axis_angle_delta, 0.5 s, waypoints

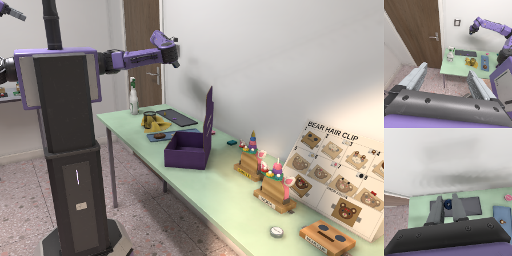R 300 -711 350, 9 -60 -79, -99 -15 -1, 22. L 437 111 637, 17 -87 -47, -98 -12 -15, 94. Base. Camera -1514 125 647, 83 -44 -34, -46 -89 0

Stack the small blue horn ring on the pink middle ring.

right position: -0.3 -0.5 4.5; rotation: -0.13 0.09 -0.99 2.3; gripper: 2.1
left position: 0.0 0.0 0.0; rotation: -0.38 0.91 -0.17 0.1
base: 0.0 0.0 0.0
